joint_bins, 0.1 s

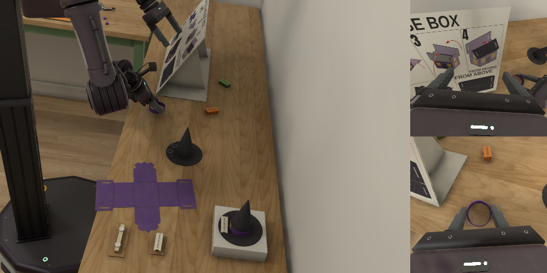R joints 14 28 -92 97 54 -54 -141, 354 -34 36, 65 5 -76, 7 -100 0, 54. L joints 58 73 -99 126 -10 -27 -106, 440 145 205, 56 -43 -71, -60 -80 0, 110. Torso joints 881. Base. Camera 2 -1275 965, 32 71 -63, 94 -30 13

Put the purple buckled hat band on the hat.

131 141 129 146 122 126 124 120 128 128 128 128 128 128 128 255 128 128 128 128
